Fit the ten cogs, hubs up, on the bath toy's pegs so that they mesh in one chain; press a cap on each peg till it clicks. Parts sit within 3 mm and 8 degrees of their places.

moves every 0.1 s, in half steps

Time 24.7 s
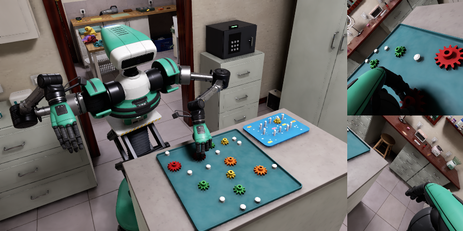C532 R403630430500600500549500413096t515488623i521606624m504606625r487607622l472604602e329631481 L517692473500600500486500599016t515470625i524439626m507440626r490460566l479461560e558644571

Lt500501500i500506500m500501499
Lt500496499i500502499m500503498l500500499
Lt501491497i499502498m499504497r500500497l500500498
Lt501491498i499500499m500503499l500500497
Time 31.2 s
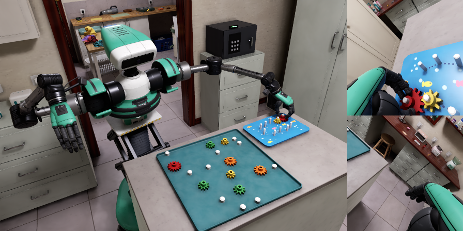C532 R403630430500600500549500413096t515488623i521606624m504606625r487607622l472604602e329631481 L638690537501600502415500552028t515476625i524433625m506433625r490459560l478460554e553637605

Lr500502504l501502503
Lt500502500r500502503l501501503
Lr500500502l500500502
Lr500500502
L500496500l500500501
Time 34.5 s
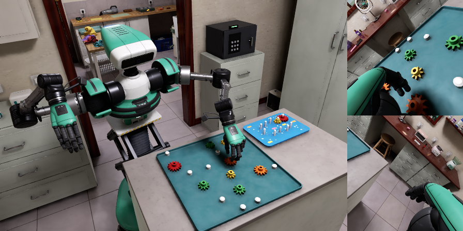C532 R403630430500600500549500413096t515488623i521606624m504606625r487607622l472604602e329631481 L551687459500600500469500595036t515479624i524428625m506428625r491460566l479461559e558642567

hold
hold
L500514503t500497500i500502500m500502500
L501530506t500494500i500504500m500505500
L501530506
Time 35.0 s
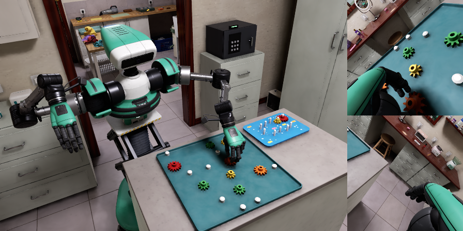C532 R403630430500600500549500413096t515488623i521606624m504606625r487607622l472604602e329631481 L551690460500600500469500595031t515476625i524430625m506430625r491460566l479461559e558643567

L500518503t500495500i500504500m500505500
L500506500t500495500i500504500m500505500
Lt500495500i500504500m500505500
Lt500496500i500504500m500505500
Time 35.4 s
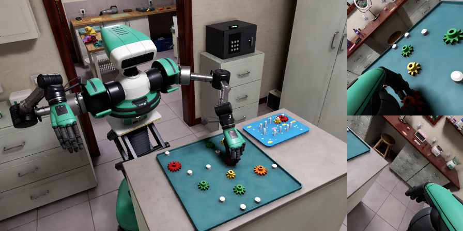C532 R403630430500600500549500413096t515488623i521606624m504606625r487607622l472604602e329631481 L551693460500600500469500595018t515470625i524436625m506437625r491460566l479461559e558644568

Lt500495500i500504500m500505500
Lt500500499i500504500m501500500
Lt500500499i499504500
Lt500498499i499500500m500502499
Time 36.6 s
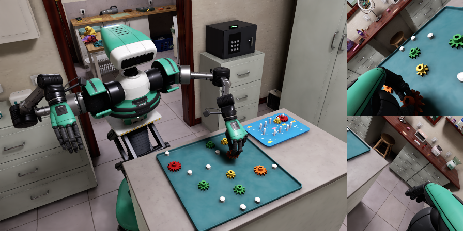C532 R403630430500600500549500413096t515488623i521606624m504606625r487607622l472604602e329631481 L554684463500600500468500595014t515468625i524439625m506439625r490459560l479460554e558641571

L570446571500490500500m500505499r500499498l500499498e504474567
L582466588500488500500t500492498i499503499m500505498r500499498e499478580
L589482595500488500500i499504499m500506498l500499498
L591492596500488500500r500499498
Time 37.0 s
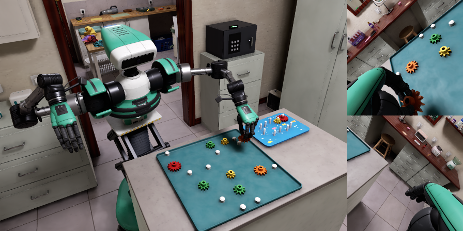C532 R403629430500600500549500413096t515488623i521606624m504606625r487607622l472604602e329631481 L570675480500600499461501592014t515468625i523439625m506439626r490458558l478459552e558637587

L591500596502488501500t501491498
L592502595502488501500i500503499r499499499
L592500595502488501500
L592500595500488500500
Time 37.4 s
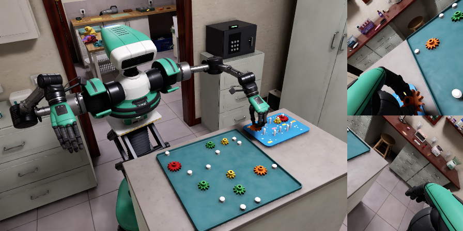C532 R403630430500600500549500413096t515488623i521606624m504606625r487607622l472604602e329631481 L592676502500600500452500588013t515467625i524439625m506439626r490457556l478458551e555636602

L591500596500488500500
L589500595500488500500
L582502585501488498500
L571504572501490498500
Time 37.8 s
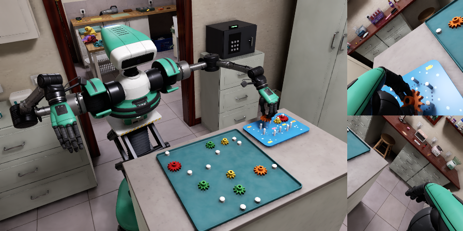C532 R403630430500600500549500413096t515488623i521606624m504606625r487607622l472604602e329631481 L610676521500600500445500583013t515467625i524439625m506439626r490457556l478458551e551635611

L556510559500492500500
L544514546500494500500
L526514528
L514512515501498498500
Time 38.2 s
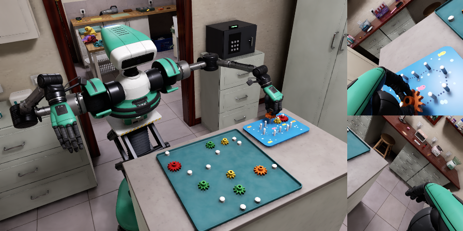C532 R403630430500600500549500413096t515488623i521606624m504606625r487607622l472604602e329631481 L618678529500600500442500582013t515467625i524439625m506439626r490457556l478458551e550634613

L505508506
hold
hold
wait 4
L498498499t500491497
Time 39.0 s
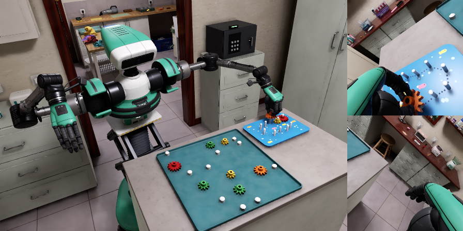C532 R403630430500600500549500413096t515488623i521606624m504606625r487607622l472604602e329631481 L618679530501600500442500581013t515467625i524439625m506439626r490457556l478458551e549634613

hold
hold
hold
L502504501500498500500
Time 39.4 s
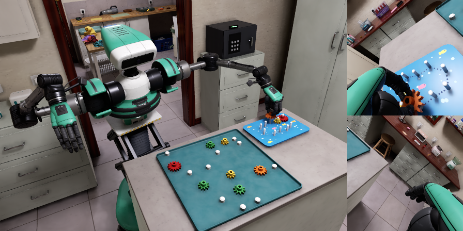C532 R403630430500600500549500413096t515488623i521606624m504606625r487607622l472604602e329631481 L618679530501600500442500581013t515467624i524439625m506439626r490457556l478458551e549634613

L500508503500496500500
L499514502
L500516500
L500518500
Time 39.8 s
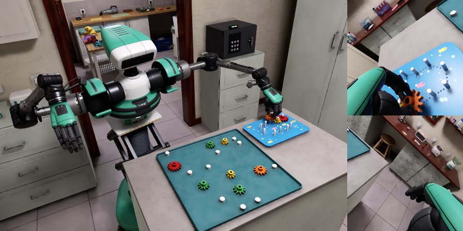C532 R403630430500600500549500413096t515488623i521606624m504606625r487607622l472604602e329631481 L618682530501600500440500580013t515467624i524439625m506439626r490457556l478458551e549634613

L500520500
L500514500
hold
hold
hold
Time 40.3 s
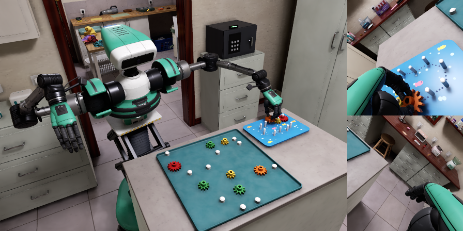C532 R403630430500600500549500413096t515488623i521606624m504606625r487607622l472604602e329631481 L618685530501600500440500580013t515467624i524439625m506439626r490457556l478458551e549635613

L499510502500498500500
L499520502
L500522500
L500518500
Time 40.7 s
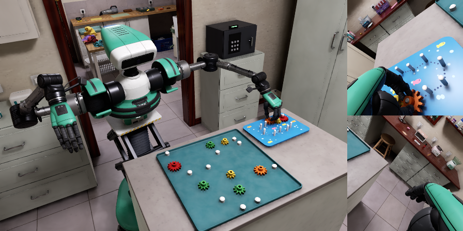C532 R403630430500600500549500413096t515488623i521606624m504606625r487607622l472604602e329631481 L618688530501600500440500580013t515467624i524439625m506439626r490457556l478458551e549635613

L498512499
L500508500
hold
L500500500
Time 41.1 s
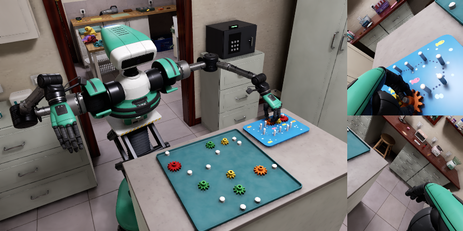C532 R403630430500600500549500413096t515488623i521606624m504606625r487607622l472604602e329631481 L618690530501600500440500580013t515467624i524439625m506439626r490457556l478458551e549635613

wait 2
Lt500494498i499502499m500505498
Lt500498500i500501500m500502500
Lt500501500i500499500m500499500
Lt500501500i500499500
Lt500501500i500498500m500498500
Lt500502500i500497500m500497500
Lt500505500i500494500m500494500r500501501l500501501
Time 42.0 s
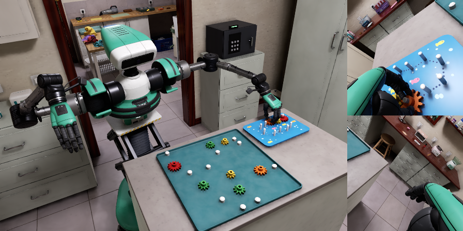C532 R403630430500600500549500413096t515488623i521606624m504606625r487607622l472604602e329631481 L618690530501600500440500580018t515470625i524437625m506437626r490457556l478458551e549635613

L500498500t500509499i500491500m500491499r500502504l500502504
Lr500501503l500501503
Lt500504500r500501507l501502503
Ll501502503
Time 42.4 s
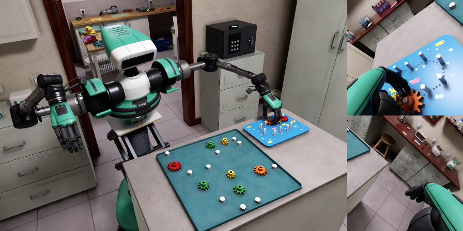C532 R403630430500600500549500413096t515488623i521606624m504606625r487607622l472604602e329631481 L618690530501600500440500580035t514478624i524428625m506428625r490459560l478460555e549635613

Ll501501503
Lr500500502
L500496500l500500501
L500490500l500500501
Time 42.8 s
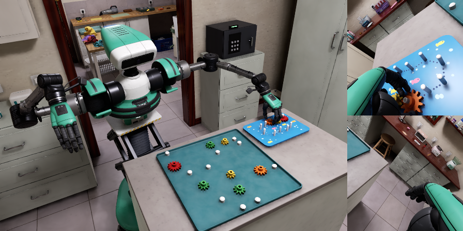C532 R403630430500600500549500413096t515488623i521606624m504606625r487607622l472604602e329631481 L618689530501600500440500580036t514478624i524428625m506427625r490460566l478462558e549635613

L500476500
L496462499501500498500l501499501
L484452488501504498500
L467448474500510500500
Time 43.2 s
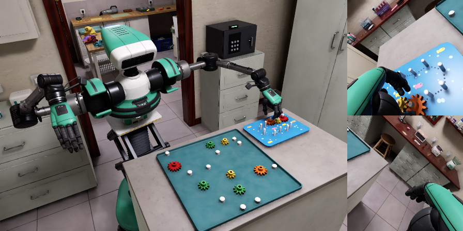C532 R403630430500600500549500413096t515488623i521606624m504606625r487607622l472604602e329631481 L616681528501600500441501581036t514478624i524428625m506427625r490460566l479461559e549634614

L442456454500518500500
L419468438500524500500
L404482432502528501500
L396492432500528503500
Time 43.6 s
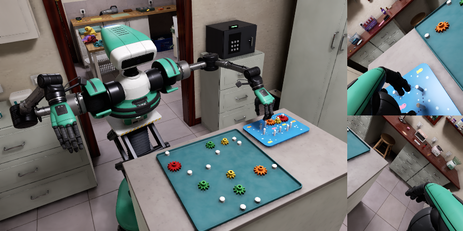C532 R403630430500600500549500413096t515488623i521606624m504606625r487607622l472604602e329631481 L599675516501600500456500590036t514478624i524428625m506427625r490460566l479461559e550634612

L391498435499528502500
L388500440499528502500
L386500446500526500500
L383500451502526501500
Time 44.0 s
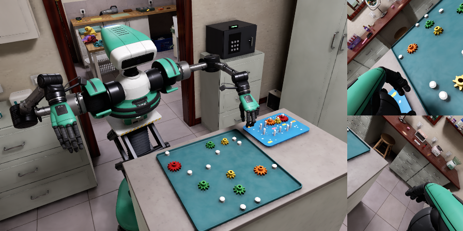C532 R403630430500600500549500413096t515488623i521606624m504606625r487607622l472604602e329631481 L575675503502600500474500597036t514478624i524428625m506427625r490460566l479461559e551635609

L380500455500526503500
L381500460499526502500e513500475
L382504466499524502500e512494472
L384506470499522502500e511500466
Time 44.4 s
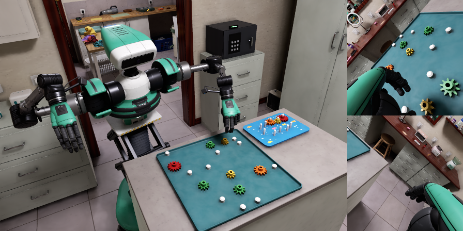C532 R403630430500600500549500413096t515488623i521606624m504606625r487607622l472604602e329631481 L550676495501600500492500600036t514478624i524428625m506427625r490460566l479461559e554635604

L398520474500520503500
L416534480500516500500
L440540484500512500500
L461540489499508502500
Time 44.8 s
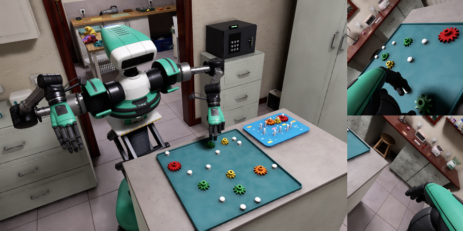C532 R403630430500600500549500413096t515488623i521606624m504606625r487607622l472604602e329631481 L535682491501600500502500600036t514478624i524428625m506427625r490460566l479461559e556637598

L482532495
L493522500
L497510500
L500504500
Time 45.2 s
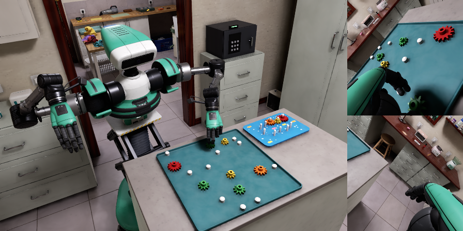C532 R403630430500600500549500413096t515488623i521606624m504606625r487607622l472604602e329631481 L533687491500600500503500600036t514478624i524428625m506427625r490460566l479461559e556639597

L500500500
hold
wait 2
L502516501t501495500i500505500m500504500
L502530504
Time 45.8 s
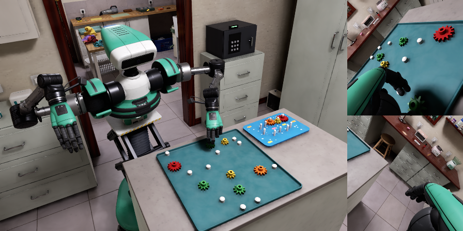C532 R403630430500600500549500413096t515488623i521606624m504606625r487607622l472604602e329631481 L533688491500600500503500600034t515477624i524429625m506428625r490460566l479461559e556639597

L502528504t500495500i500505500m500504500
L502516501t500496500i500505500m500504500
L500508500t500496500i500505500m500504500
Lt500496500i500505500m500504500
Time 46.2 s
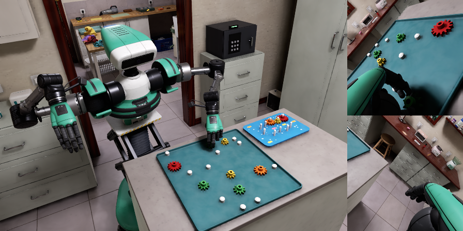C532 R403630430500600500549500413096t515488623i521606624m504606625r487607622l472604602e329631481 L533692491500600500503500600021t515471624i524436625m506434625r490460566l479461559e556640598

Lt500496500i500505500m500504500
Lt500496500i500505500m500504500
Lt500501500i499500500m500504500
Lm500505500
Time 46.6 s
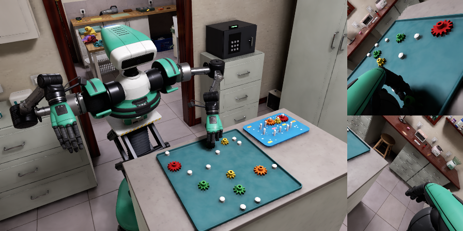C532 R403630430500600500549500413096t515488623i521606624m504606625r487607622l472604602e329631481 L533692491500600500503500600016t515470625i524439626m506439625r490460566l479461559e556640598

Lm500505500
Lt500495499i500503499m500500499
L500498500t501491498i500504499m500499499r500500498l500500499
L500494500t500493498r500500497l500500498
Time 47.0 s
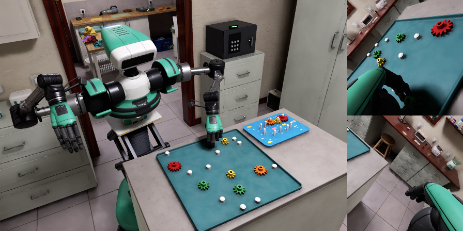C532 R403630430500600500549500413096t515488623i521606624m504606625r487607622l472604602e329631481 L533692491500600500503500600014t515469624i524439625m506440625r490460565l479461559e556640598

L500486500m500501500r500500497l500500497
L507470500t501495499i499505499m500502499r500500497
L520454502500498500500t501494499r500500497l501499498
L550442501500492500500l501499498
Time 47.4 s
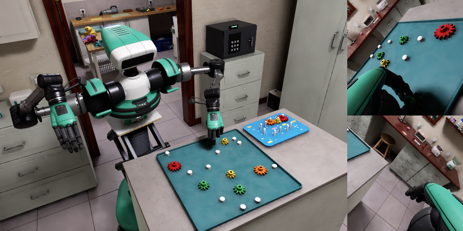C532 R403630430500600500549500413096t515488623i521606624m504606625r487607622l472604602e329631481 L534688491500600500503500600014t514468624i524439626m506440625r490460562l479461556e556639598

L579440502502488501500r500499498l500499498
L608448503502484501500r500499498
L626464506500480500500t502493498l500499499
L636482513500478500500i499505498r500499498l500500499
